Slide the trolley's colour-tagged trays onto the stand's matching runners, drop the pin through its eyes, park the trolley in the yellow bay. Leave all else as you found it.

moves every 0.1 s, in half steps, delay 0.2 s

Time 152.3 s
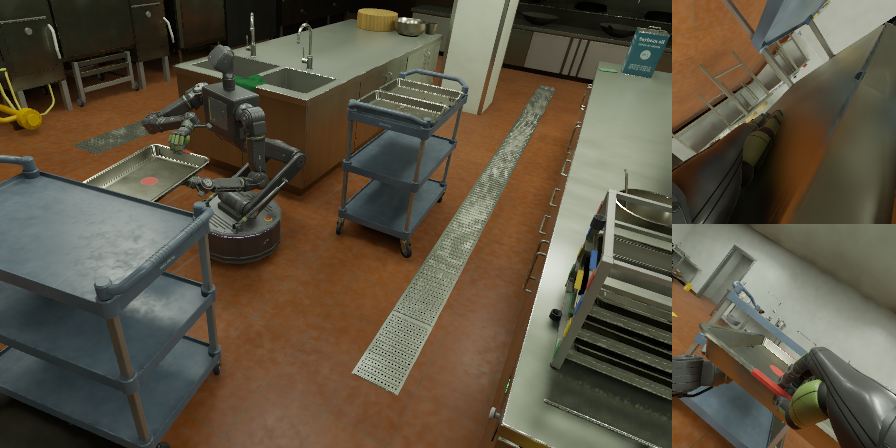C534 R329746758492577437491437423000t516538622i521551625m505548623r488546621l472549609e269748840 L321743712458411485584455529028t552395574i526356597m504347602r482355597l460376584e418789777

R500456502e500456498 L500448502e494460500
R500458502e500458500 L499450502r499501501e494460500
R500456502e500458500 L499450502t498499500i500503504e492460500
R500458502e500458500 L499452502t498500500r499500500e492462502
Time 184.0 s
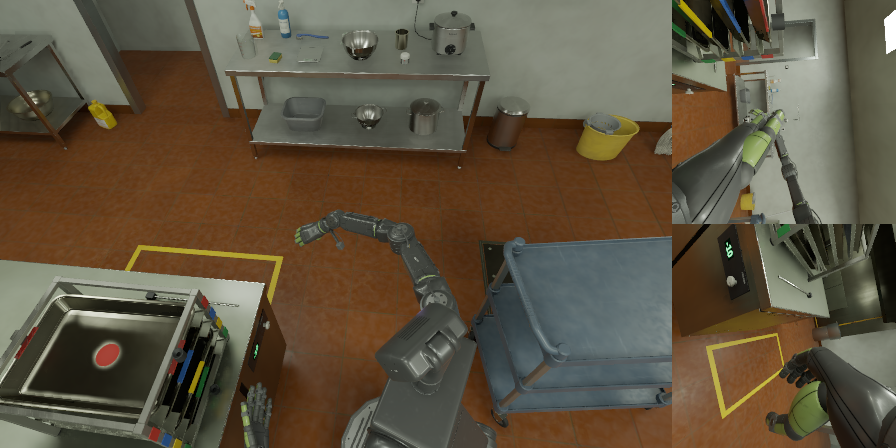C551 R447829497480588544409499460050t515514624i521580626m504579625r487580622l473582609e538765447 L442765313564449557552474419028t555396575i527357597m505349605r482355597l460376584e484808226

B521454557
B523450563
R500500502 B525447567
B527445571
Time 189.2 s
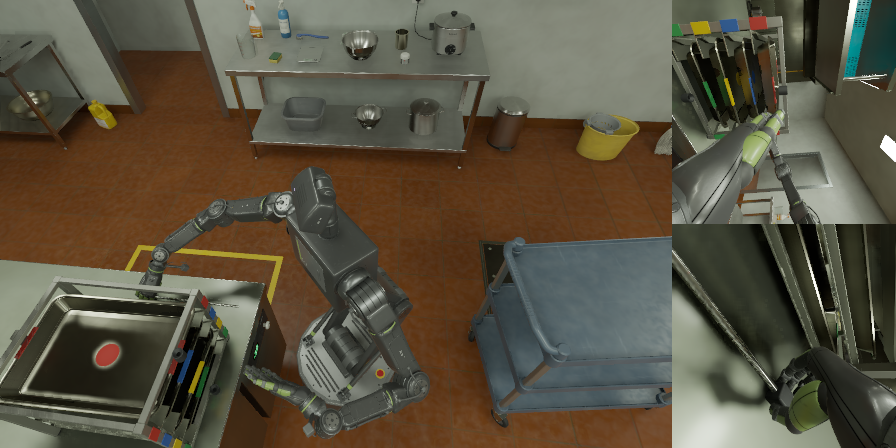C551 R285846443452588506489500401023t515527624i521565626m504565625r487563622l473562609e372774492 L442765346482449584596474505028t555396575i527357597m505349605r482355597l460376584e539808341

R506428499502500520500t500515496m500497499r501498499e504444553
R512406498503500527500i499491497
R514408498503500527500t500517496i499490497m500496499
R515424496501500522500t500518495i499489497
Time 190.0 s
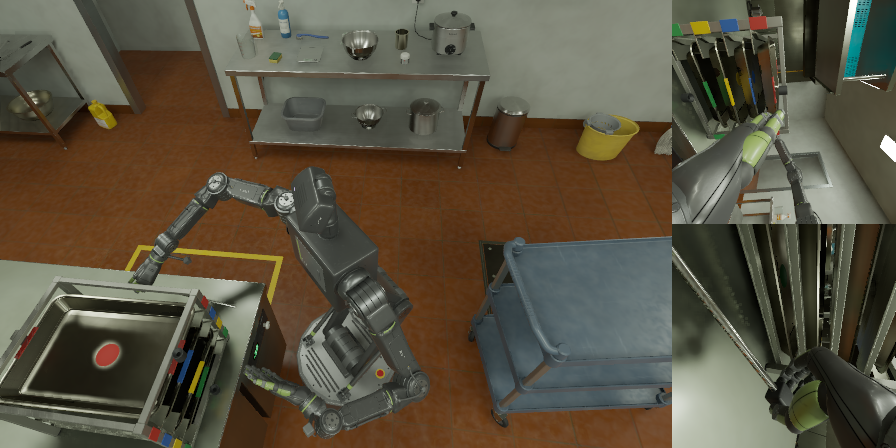C551 R288819442429570507490500401023t516527624i521565626m504565625r487562621l473562609e374755509 L442765346482449584596474505028t555396575i527357597m505349605r482355597l460376584e539808341

R517416496504500529500
R521402493504498535500
R525398493503498539500
R527402491503498539500
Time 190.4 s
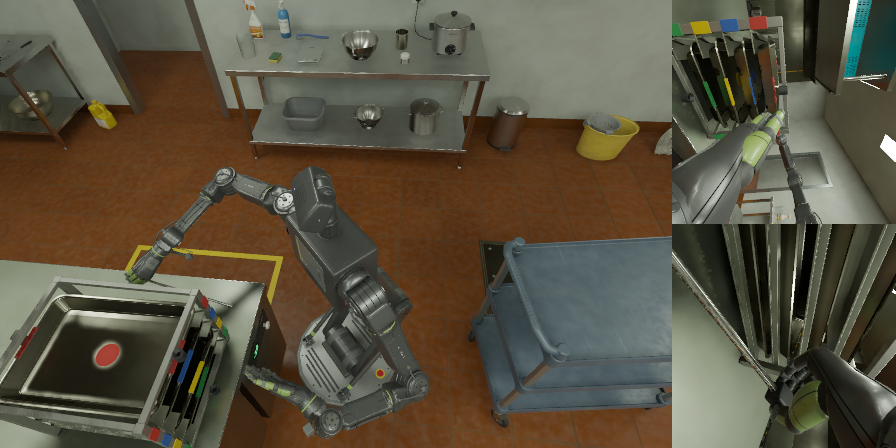C551 R291801441416554508491500400023t516527624i522565626m504565625r488562621l473562609e379756517 L442765346482449584596474505028t555396575i527357597m505349605r482355597l460376584e539808341

R529408492503496539500
R529410494503496539500
R527410495503496539500
R527406495503496539500
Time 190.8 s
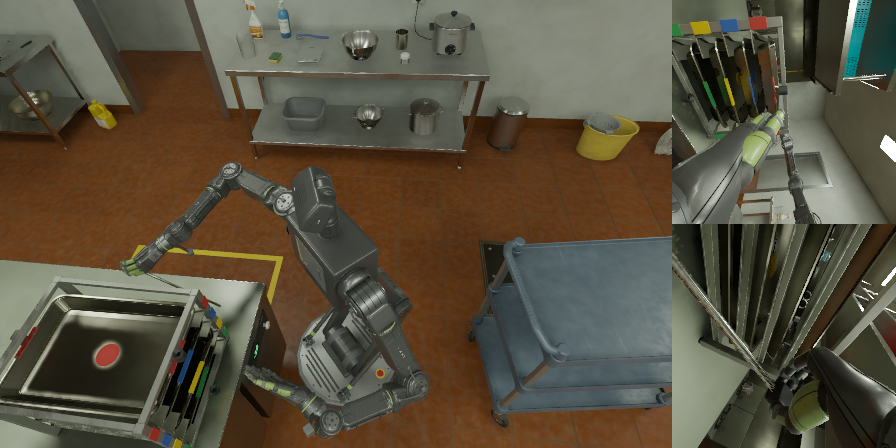C551 R296782440405531507492500400023t516527624i522565626m504565625r488562621l473562609e383755523 L442765346482449584596474505028t555396575i527357597m505349605r482355597l460376584e539808341

R527402495502496536500
R525400497502496536500
R522398501502494536500
R520394502502494536500
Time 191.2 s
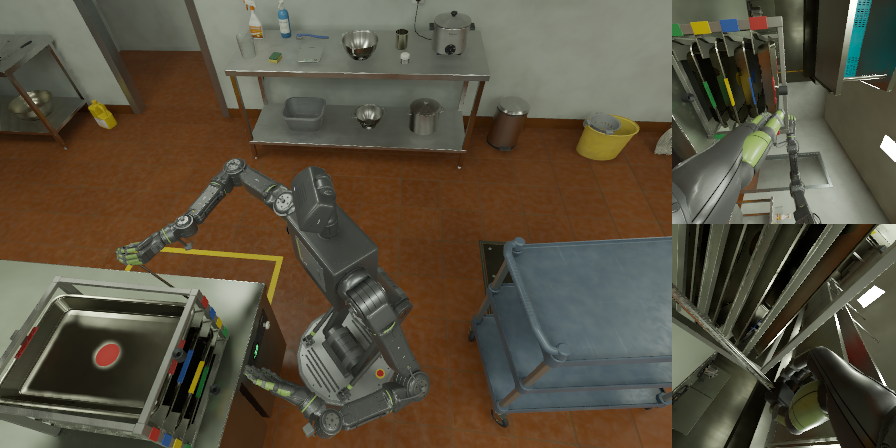C551 R302758438400499504496500400023t516527624i522565626m504565625r488561621l473562609e386754527 L442765346482449584596474505028t555396575i527357597m505349605r482355597l460376584e539808341

R515394506502494536500
R513394508500494536500
R511394507500496532500
R510394503501496528500
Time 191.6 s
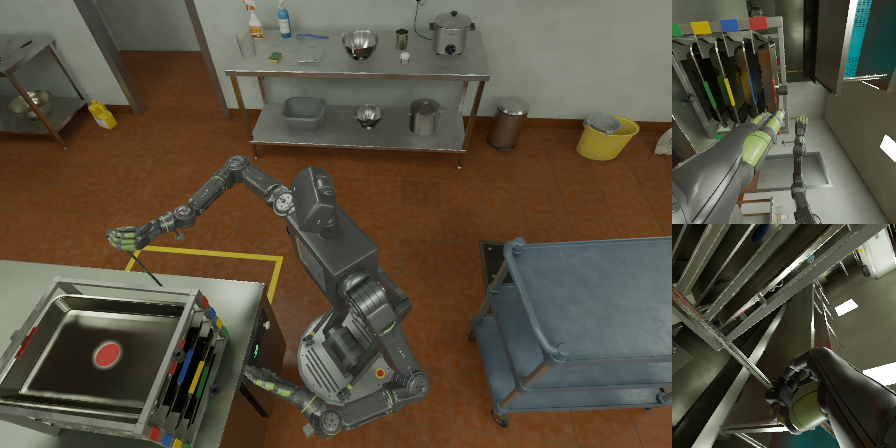C551 R305734439404472500500500400023t515528624i522565625m504566625r488560621l473562609e388752529 L442765346482449584596474505028t555396575i527357597m505349605r482355597l460376584e539808341

R515394490500496520500
R523398477499496510500e480480479 Le500500498
R528398467
R531396464500498502500
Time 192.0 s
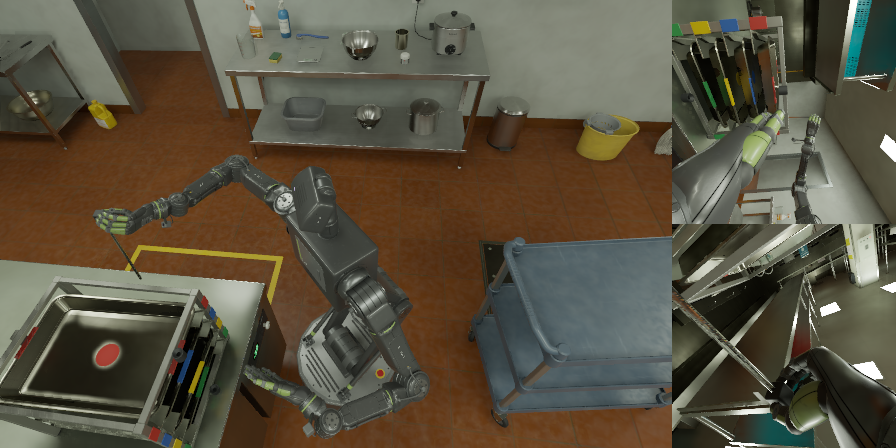C551 R308711438411455497503500400023t515528624i522565625m504566625r488560621l473562609e387750528 L442765346482449584596474505028t555396575i527357597m505349605r482355597l460376584e539808341

R533396462
R531400464502496500500
R531398464
R533398464500498502500
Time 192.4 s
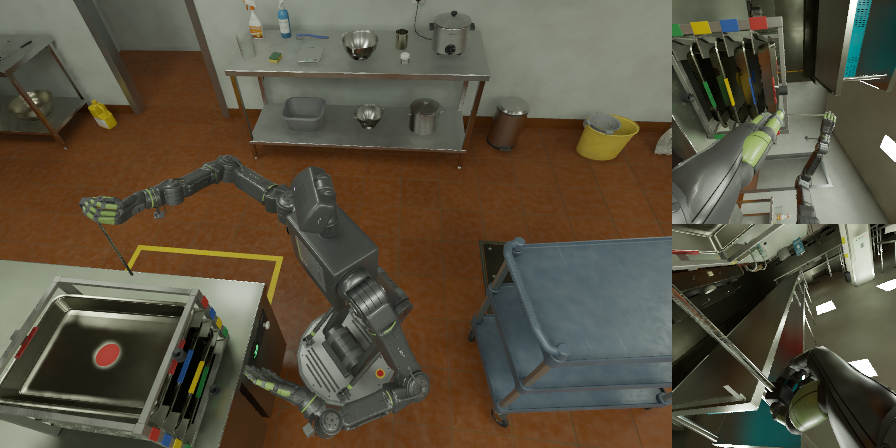C551 R314690430411455496505500400023t515528624i522565625m504566625r488560621l473562609e381743520 L442765346482449584596474505028t555396575i527357597m505349605r482355597l460376584e539808341

R533400462498498502500
R533404460500496502500t500518495i498488497r500498499e488440450
R540420453
R550440442500498500500
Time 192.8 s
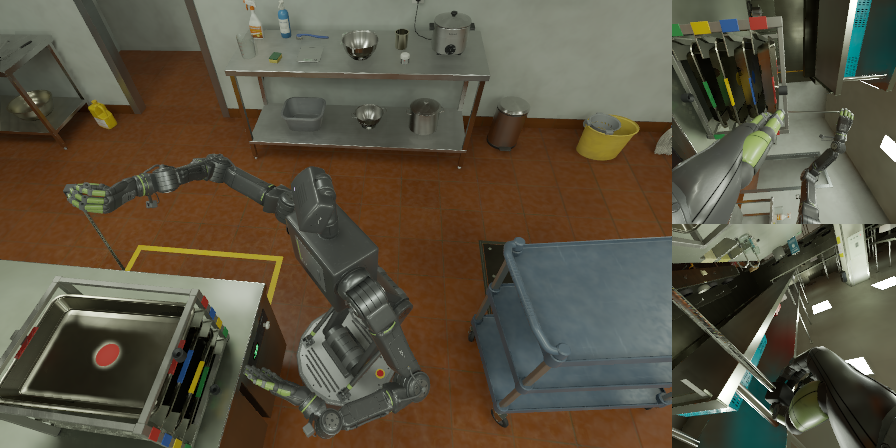C551 R320668421411454493507500400023t515528624i522565625m504566625r488560621l473562609e376732510 L442765346482449584596474505028t555396575i527357597m505349605r482355597l460376584e539808341

R557466429498496500500
R562484419
R565494413500496502500
R567496414e496470435
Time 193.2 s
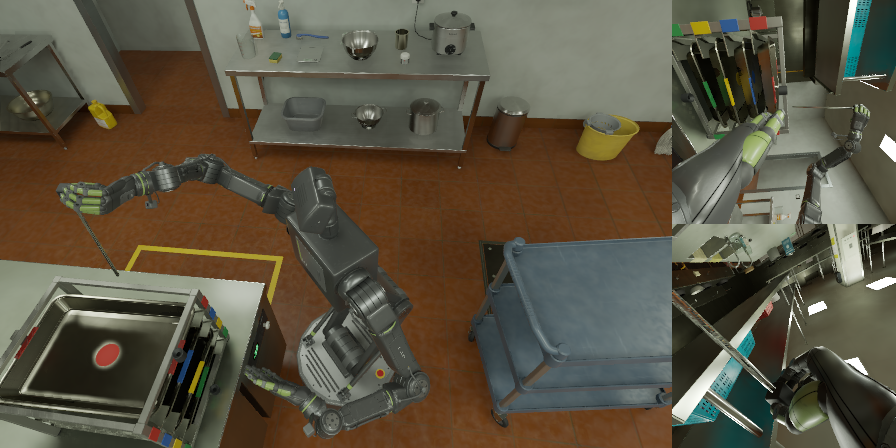C551 R329658410411455492509500400023t515527624i521565626m504566625r488560621l473562609e374722498 L442765346482449584596474505028t555396575i527357597m505349605r482355597l460376584e539808341

R567496416500496502500
R567494418
R567494418500496500500
R565494417
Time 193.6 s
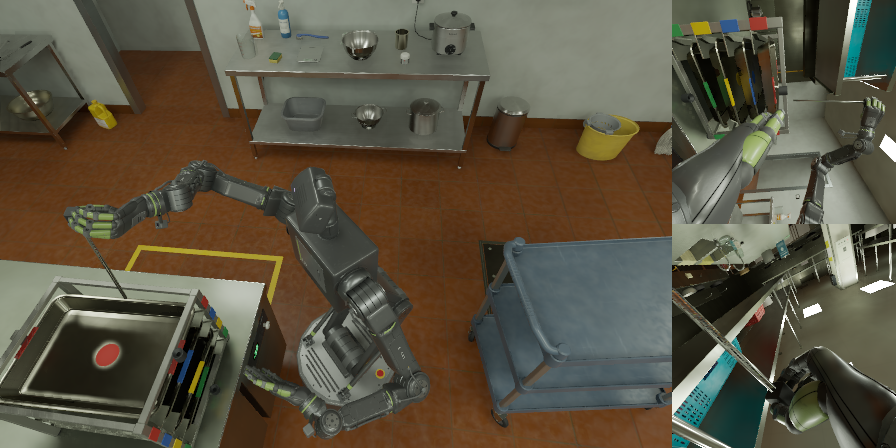C551 R345657388412454489512500401023t515527624i521565626m504566625r488560621l473562609e373715482 L442765346482449584596474505028t555396575i527357597m505349605r482355597l460376584e539808341

R565494417500498502500
R564494419500496502500e524474420
R557494427e527476431
R552496436500496500500e528482435
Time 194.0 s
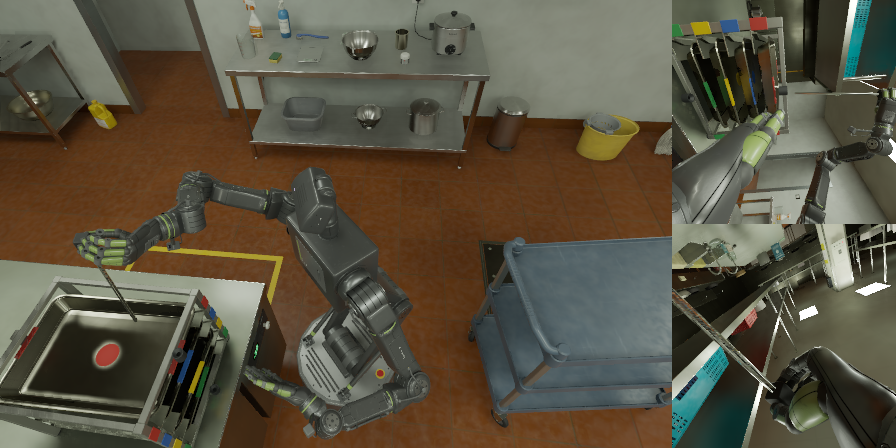C551 R359657368412454487514500401023t515527624i521565626m504566625r488560621l473562609e375710464 L442765346482449584596474505028t555396575i527357597m505349605r482355597l460376584e539808341

R545496447
R535496458
R526496471e520490468
R518496482500498502500e516486484
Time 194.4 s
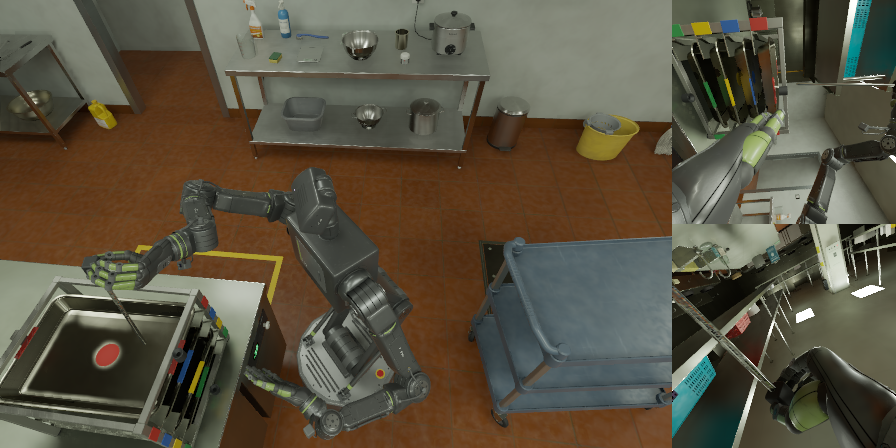C551 R370656354412454485516500401023t515527624i521565626m504566625r488560621l473562609e381706449 L442765346482449584597474505028t555396575i527357597m505349605r482355597l460376584e539808341

R511496493e511490493
R504496499
Rt501518495m501493497
R501496504
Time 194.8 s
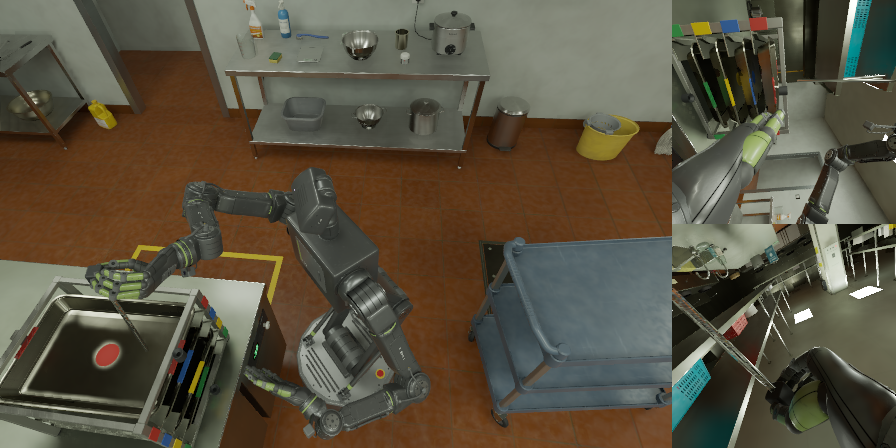C551 R373656349413454485517500401023t515527624i521565626m504566625r488560621l473562609e385703445 L442765346482449584596474505028t555396575i527357597m505349605r482355597l460376584e539808341

hold
hold
hold
hold
